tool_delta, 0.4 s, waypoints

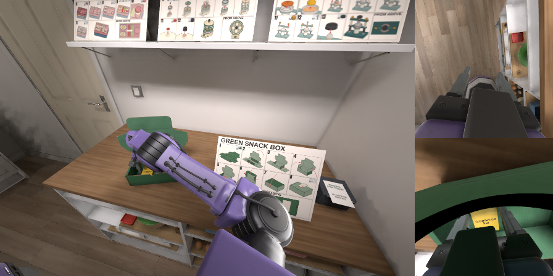R -330 592 519, 1 100 0, 99 0 11, 69. L -429 453 40, -29 94 18, 52 0 85, 60. Base. Head -59 36. Camera 618, 0 59 81, 100 0 0

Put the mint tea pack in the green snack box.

R500515423500500500500 L500500500 B500500500
